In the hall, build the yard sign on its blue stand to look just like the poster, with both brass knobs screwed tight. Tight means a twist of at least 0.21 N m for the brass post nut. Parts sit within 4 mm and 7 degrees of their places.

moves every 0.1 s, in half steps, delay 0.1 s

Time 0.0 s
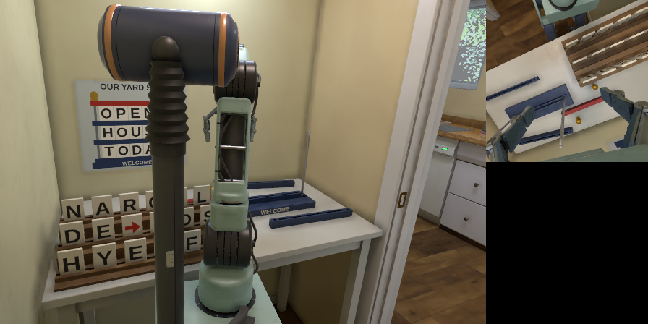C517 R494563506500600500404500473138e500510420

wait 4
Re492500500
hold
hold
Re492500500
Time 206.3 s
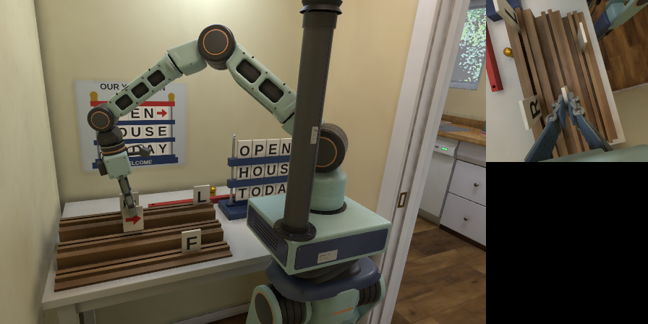C517 R429603460518598508539500408007e492486458

R592462557
R598472562
R599472564
R601470564
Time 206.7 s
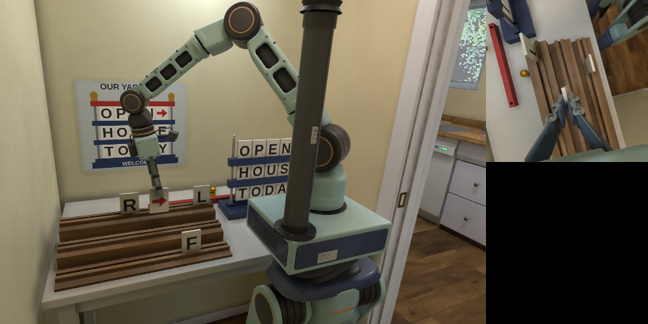C517 R446596471518598508539500408007e505476460

R600470562
R598472562
R596472562
R596472562
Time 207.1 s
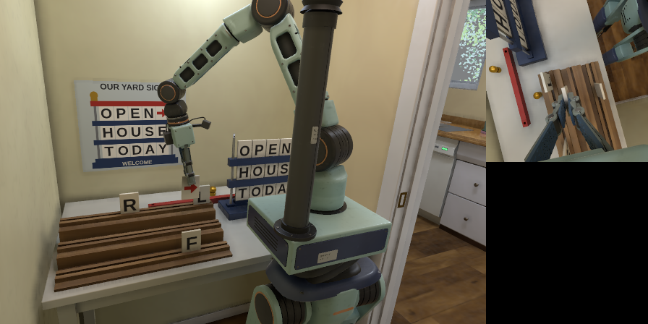C517 R467589485518598508539501408007e522467460

R596472560
R598472562
R598472562
R600472562
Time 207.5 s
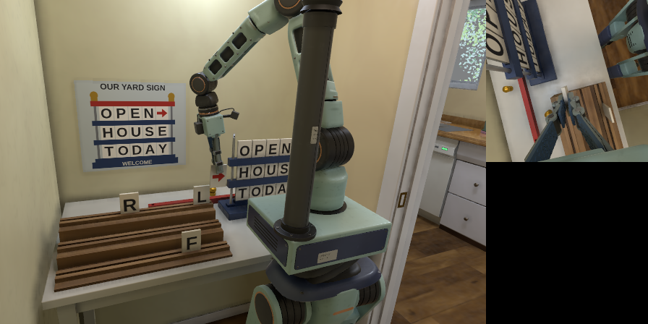C517 R492582501518598508540500408007e538460455

R596472562
R598472562500500496500
R596472562
R594472562
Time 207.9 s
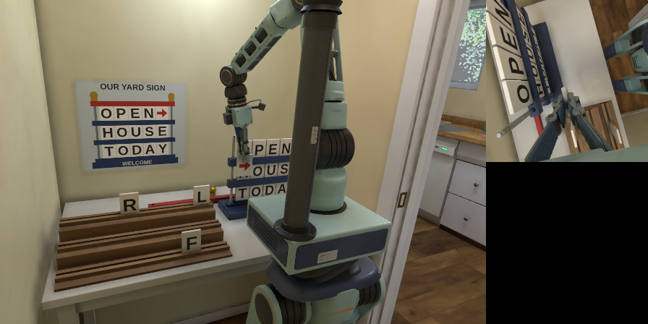C517 R511577514518598508540500408007e544459453

R598472562
R596474560
R599472564
R598472562
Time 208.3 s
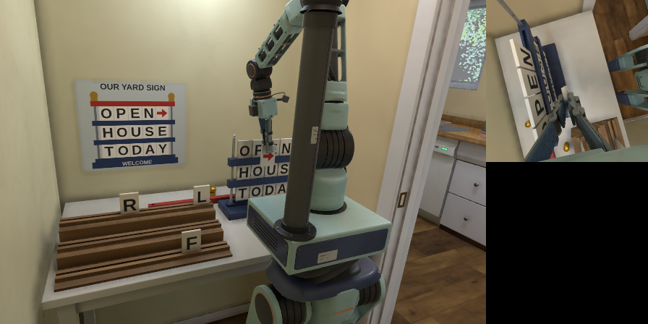C517 R532571528519598508540500408007e549458452

R598472562
R594474560
R590474561
R574482555
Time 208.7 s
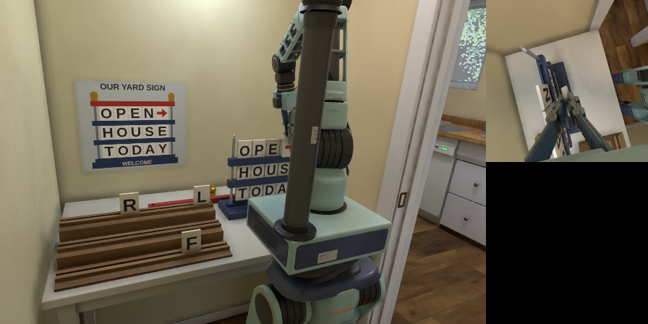C517 R554564542519598508540500408007e553459458

R554490552
R530502555
R510510558
R496516550
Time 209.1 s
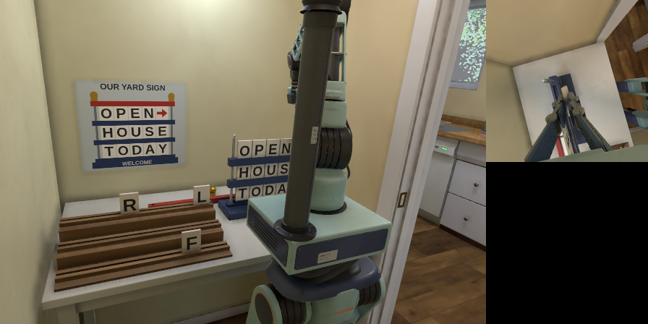C517 R566563556519598508539500408007e555463470

R489516536
R491508518
R496502506
hold
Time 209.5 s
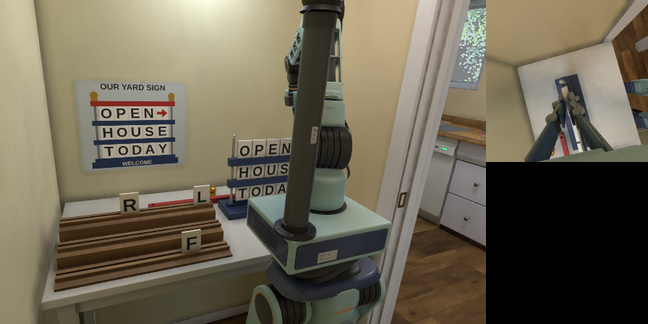C517 R565565562519598508540499408007e554466474

hold
hold
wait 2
R498502498
R496504496
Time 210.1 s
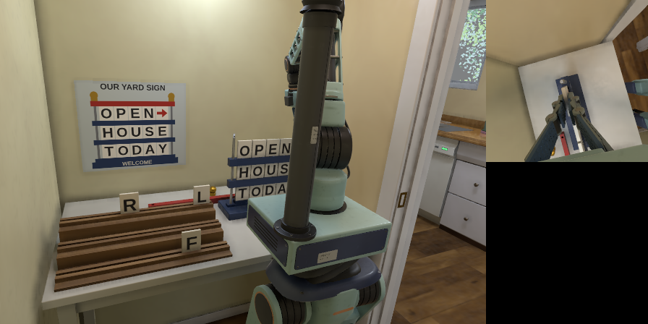C517 R564565562519598508540500408007e554466474

R494506496500498502500
R494508496
R498510496
R498512498
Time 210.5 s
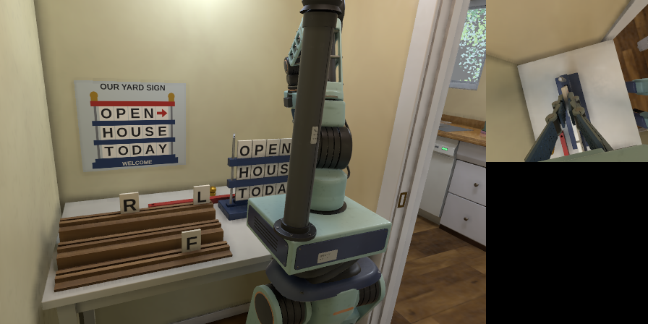C517 R563567561518598509540500409007e554465474

R500512500
R500510502
R500510500
R500510500
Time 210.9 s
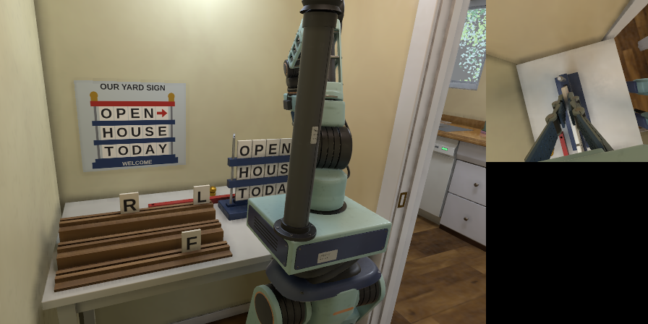C517 R563569562518598509540500409007e554466475

R500510500
R500510500
hold
hold
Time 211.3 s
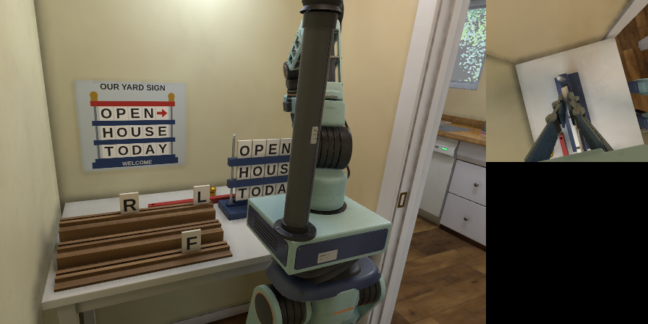C517 R563571561518598509540501408007e554466475

R500500500
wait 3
R500500500500500500517
hold
hold
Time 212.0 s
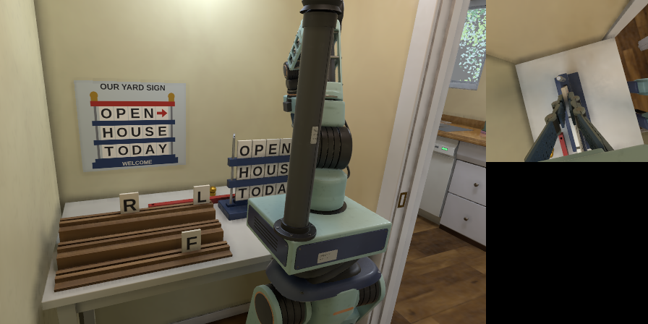C517 R563571561518598509540500409018e554466475

hold
hold
hold
R500478500
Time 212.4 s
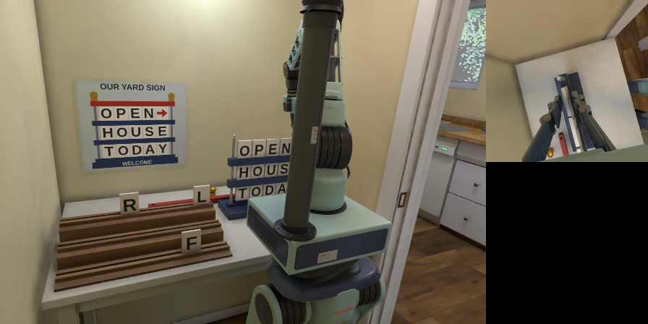C517 R563571561518598509540500409024e554466475

R500450500
R496418500
R484402501498500500514
R446426500496500504500
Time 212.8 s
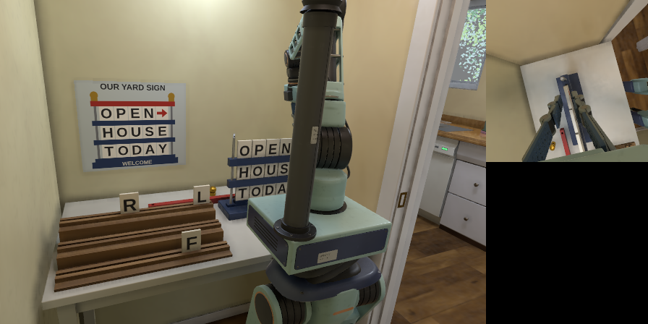C517 R562555561518598508541500409027e554464471

R406464500496500508500
R386506500494500510500
R382534498494500510500
R382544498494500510500
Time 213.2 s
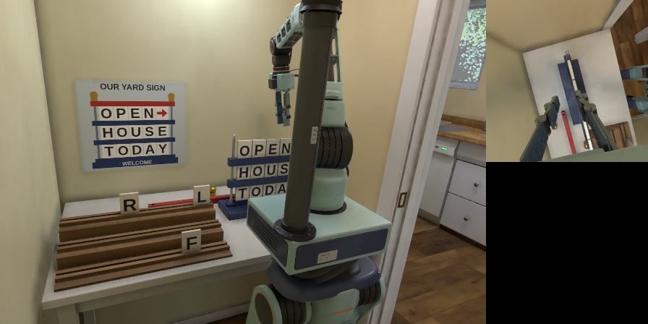C517 R542552561512599506541500409038e551465472

R380546499494500512500
R380546501496500512500
R384546498496500512500
R394552496496500510500
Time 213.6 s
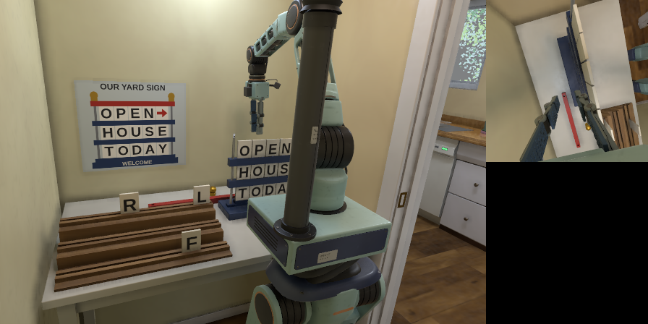C517 R516562560505600502540500409038e544469479

R408562494498498508500
R430572493
R444578488500500504500
R454582488500500502500
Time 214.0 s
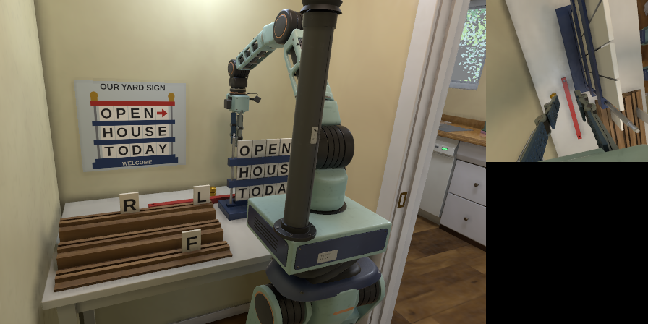C517 R496579558500600500541499409038e535476487

R457586488
R457584488
R459586488
R459584488
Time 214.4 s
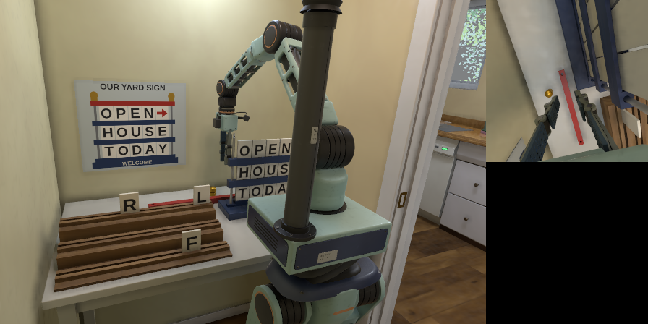C517 R488595556500600499541499409038e530482491

R459584488
R459582488
R461578487
R470564489
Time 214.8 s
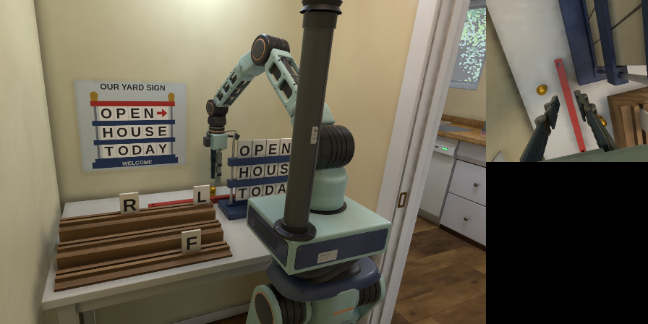C517 R478616553500600499541499409038e521493498

R478544493
R490520498
hold
R500500500
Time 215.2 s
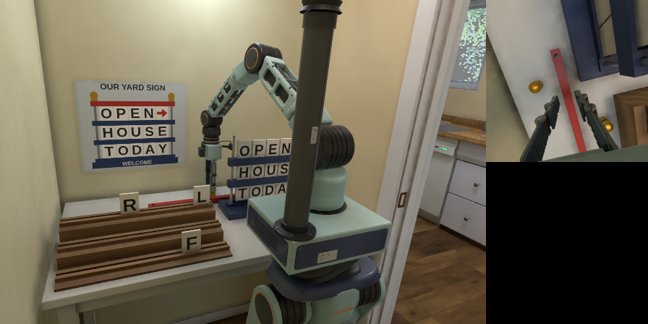C517 R475622552500600500541499409038e518497499

hold
hold
R482508493
R463516485
R449522480
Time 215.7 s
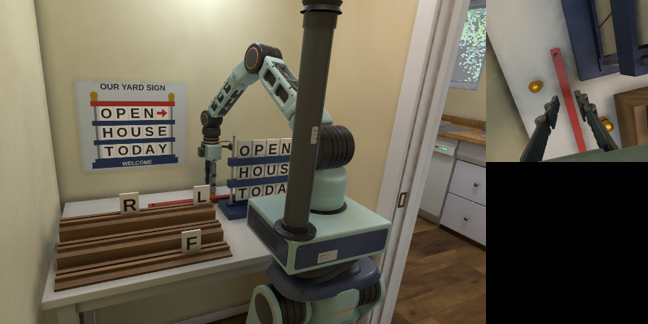C517 R472623550500600500541500409038e515499499

R447526478
R453532482
R459538484
R476536491
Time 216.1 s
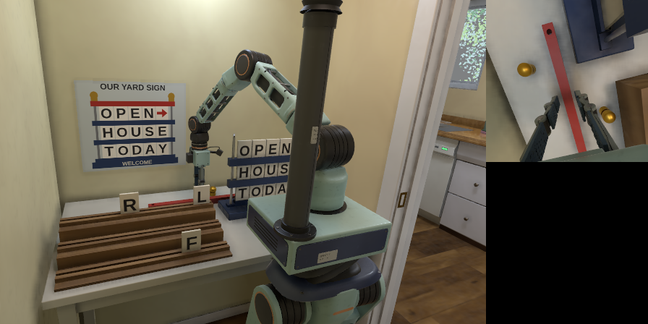C517 R463629546500600499541499409038e510503498

R492532496
R498522498
R500512500
hold
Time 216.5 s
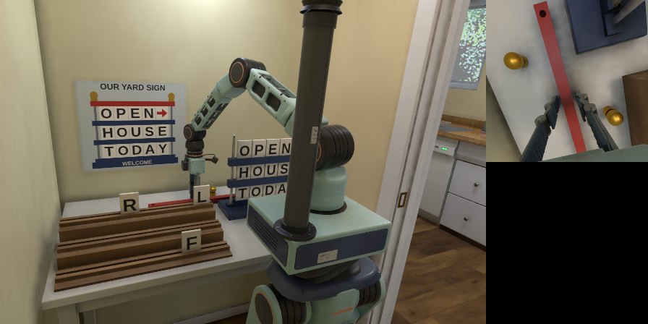C517 R459636545500600499541499409038e507508499

hold
R500500500500502500462
hold
hold
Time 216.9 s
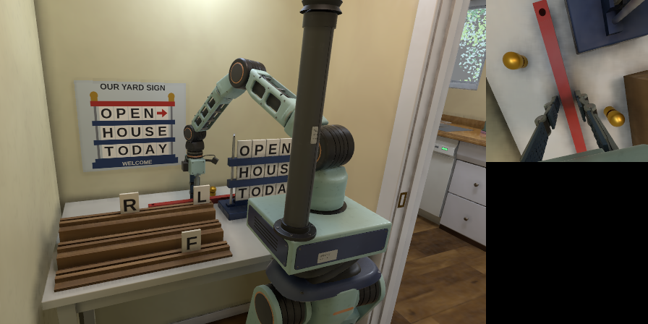C517 R459636545500600500540500408037e507508499

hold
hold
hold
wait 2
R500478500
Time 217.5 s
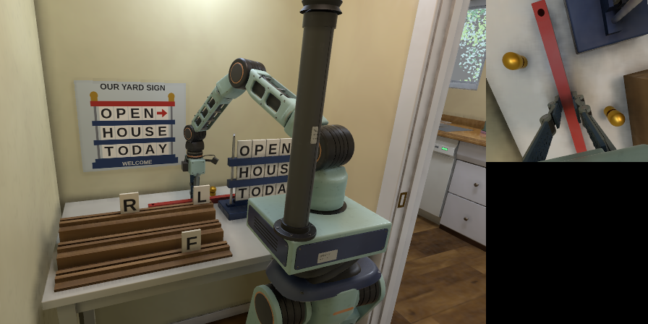C517 R459636545500600500540500408024e506508499

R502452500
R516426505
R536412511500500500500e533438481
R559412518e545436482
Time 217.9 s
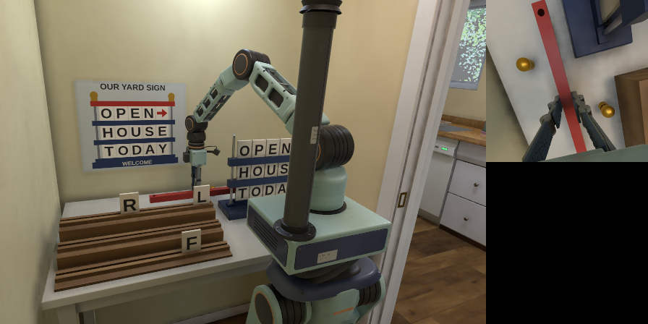C517 R463622546500600500540500408024e511498496

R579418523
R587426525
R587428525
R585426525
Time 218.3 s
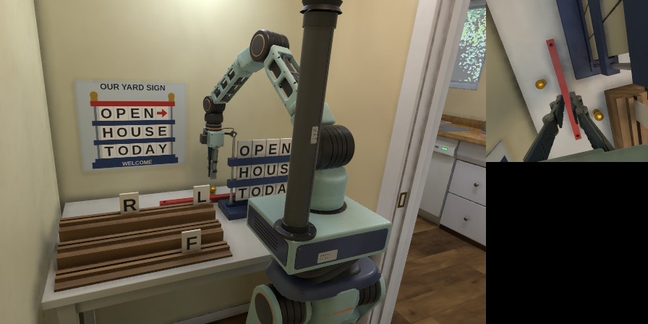C517 R479606551499600500540501408010e521488494

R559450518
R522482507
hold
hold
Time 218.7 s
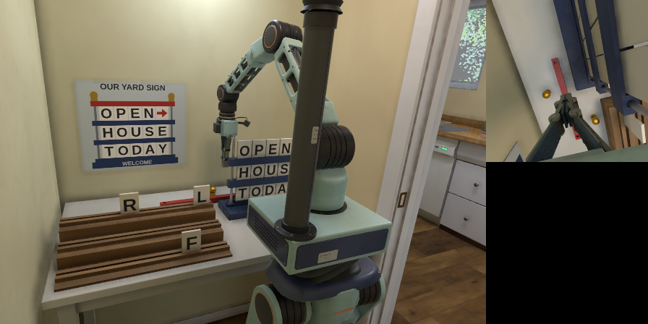C517 R488598554500600500540500408000e530482491

hold
R496516502
R490536506
R484560511500498500500
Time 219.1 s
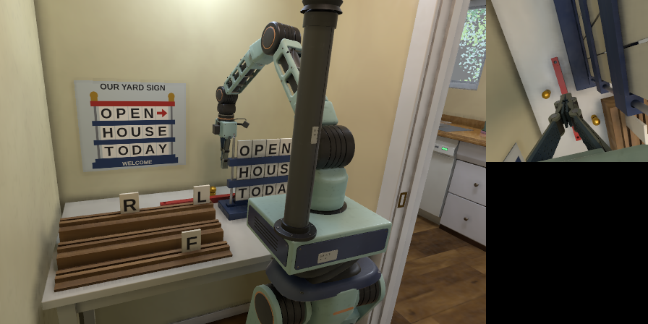C517 R488600554500600500540500408000e529483492

R482574513500498500538
R486576511
R490564508
R496548504
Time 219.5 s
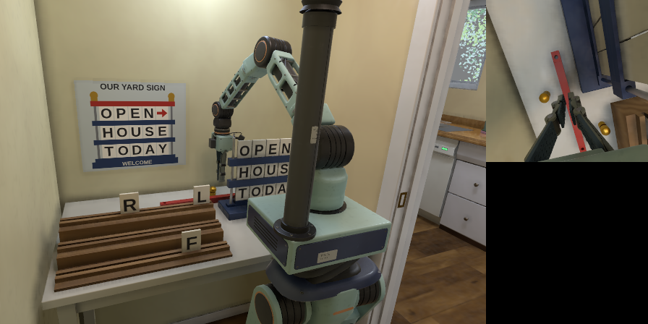C517 R485616557500600499541499409016e525492499

R498536502
R498518500
hold
hold
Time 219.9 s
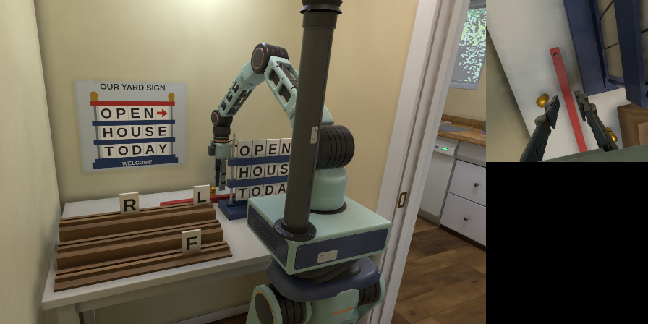C517 R484622557500600500541500409038e523497501

R500500500500498500500
hold
hold
hold
R484508493
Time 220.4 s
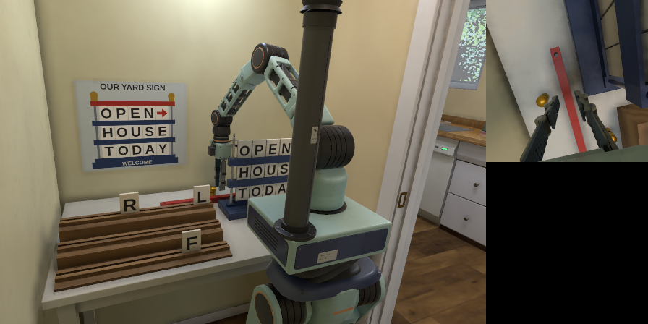C517 R484622557500600500542500409038e523497501

R465516485
R451524480
R449526478502500500500
R455532480
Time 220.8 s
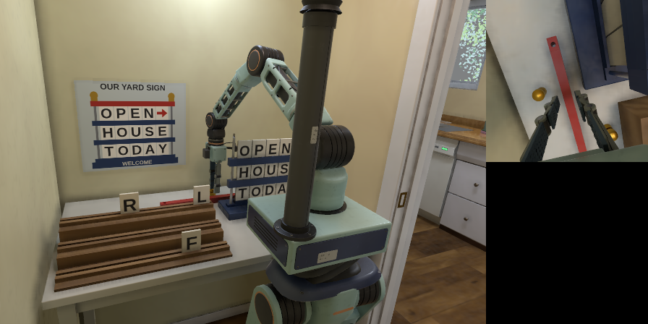C517 R478625554500600500542500409038e519499501

R463536485
R480538491
R492534494
R500522500
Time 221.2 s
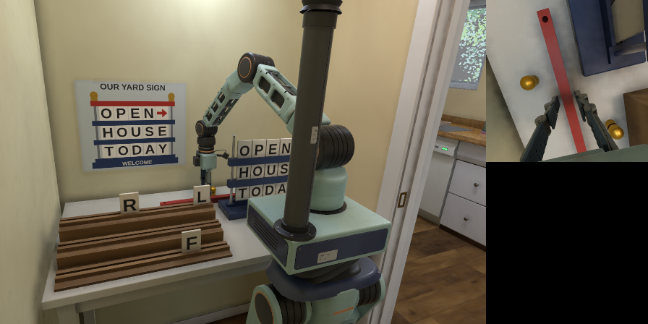C517 R470633551500600500542500409038e513505501

R500510502
hold
hold
R500500500500500500462
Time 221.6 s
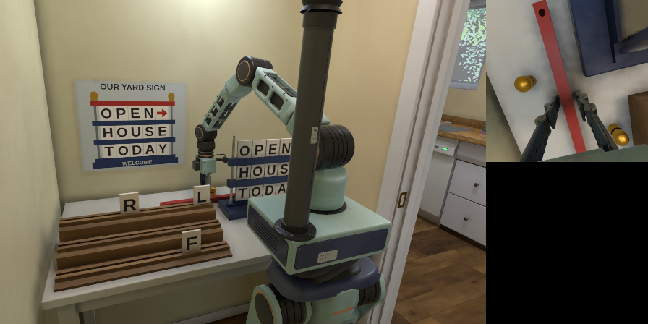C517 R470636551500600500542500409038e512507502

hold
hold
hold
hold
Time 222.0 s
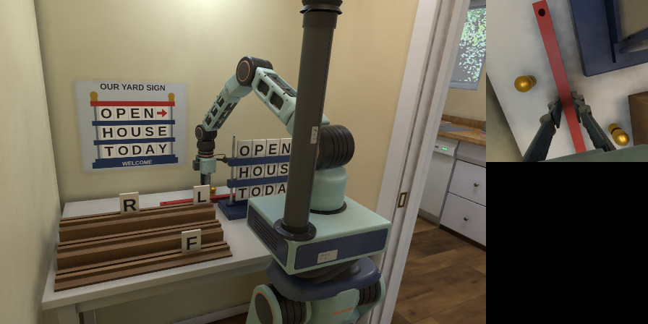C517 R470636551500600500542500409024e512507502

hold
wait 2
R500476500
R502450500
R516422503
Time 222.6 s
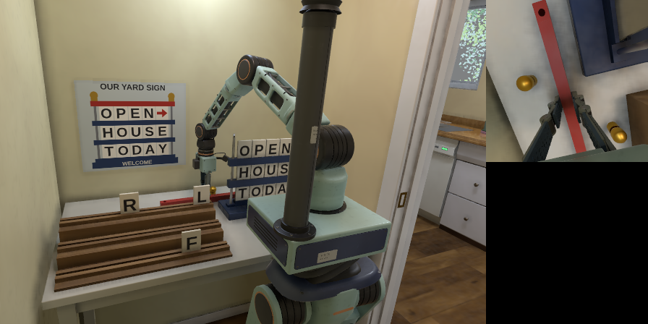C517 R470633551500600501542500409024e512505501

R536406509
R559402516
R577412519498502500500
R585414521
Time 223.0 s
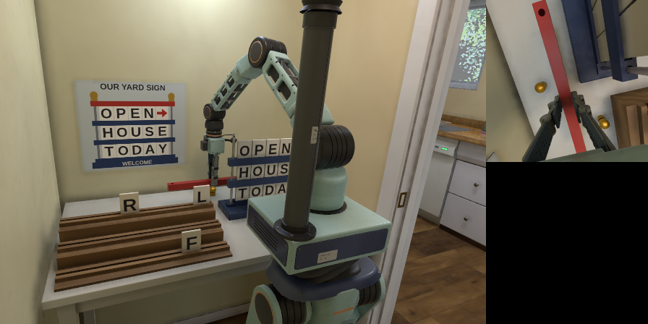C517 R482611554500600501541501409024e524489496

R585412521
R581414519
R581416521
R583416523498502498500
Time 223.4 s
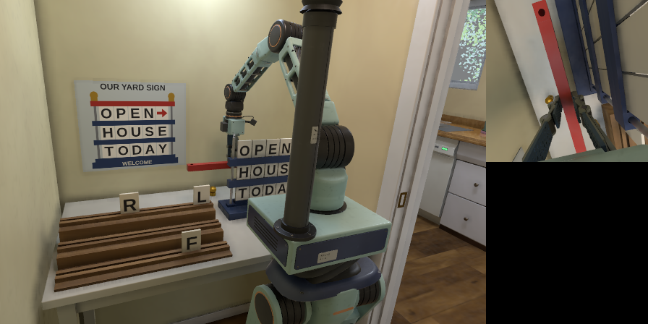C517 R500592559499600501541501409024e537479491

R583414523
R583414521
R583416519
R581424515
